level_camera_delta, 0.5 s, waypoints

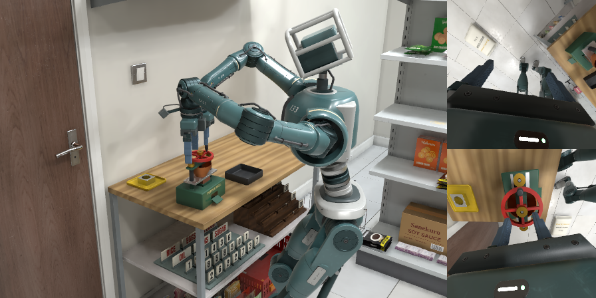R -96 647 1798, 0 100 0, 92 0 -38, 44. L -101 550 1418, 0 100 0, 11 0 99, 110. Base. Camera 904, 0 35 93, 100 0 0

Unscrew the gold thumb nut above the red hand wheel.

R502546499500500500500 L500500500
